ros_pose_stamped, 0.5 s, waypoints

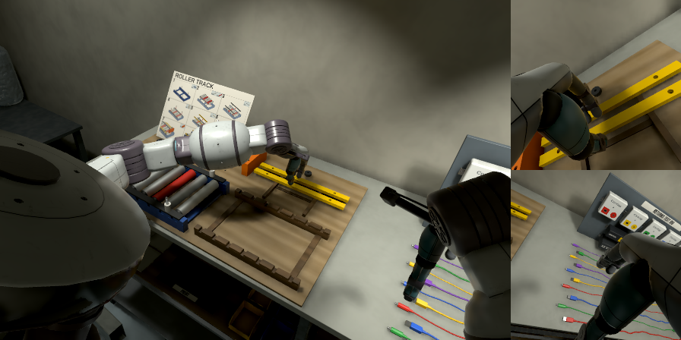R 635 -256 320, 0 0 -100, 100 0 0, 119, tips 21 -14 152, 30 130 154, 6 130 155. L 913 260 87, 5 0 -100, -97 -24 -5, 28, tips 21 -34 153, 30 -82 155, 6 -82 154. Base. Camera 128 -288 795, 59 56 -59, 72 -70 6
right_pose: {position: {x: 0.6355, y: -0.2563, z: 0.3198}, orientation: {x: 0.707, y: 0.707, z: -0.001, w: 0.001}}
right_gripper: {position: 0.1190}
right_thumb: {thumb_x: 0.0213, thumb_y: -0.0136, thumb_z: 0.1519}
right_index: {index_x: 0.0299, index_y: 0.1296, index_z: 0.1536}
right_middle: {middle_x: 0.0058, middle_y: 0.1302, middle_z: 0.1545}
left_pose: {position: {x: 0.9131, y: 0.2603, z: 0.0872}, orientation: {x: -0.789, y: 0.614, z: -0.022, w: 0.015}}
left_gripper: {position: 0.0284}
left_thumb: {thumb_x: 0.0212, thumb_y: -0.0335, thumb_z: 0.1528}
left_index: {index_x: 0.0297, index_y: -0.0824, index_z: 0.1547}
left_middle: {middle_x: 0.0059, middle_y: -0.0822, middle_z: 0.1543}
base: {forward: 0.0000, left: 0.0000, turn_left: 0.000}

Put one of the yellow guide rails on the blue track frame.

right_pose: {position: {x: 0.6352, y: -0.2563, z: 0.3198}, orientation: {x: 0.707, y: 0.707, z: 0.000, w: 0.000}}
right_thumb: {thumb_x: 0.0212, thumb_y: -0.0135, thumb_z: 0.1519}
left_pose: {position: {x: 0.9338, y: 0.2521, z: 0.0707}, orientation: {x: -0.787, y: 0.616, z: -0.023, w: 0.023}}
left_gripper: {position: 0.0288}
left_thumb: {thumb_x: 0.0213, thumb_y: -0.0334, thumb_z: 0.1529}
base: {forward: -0.0001, left: 0.0001, turn_left: 0.000}
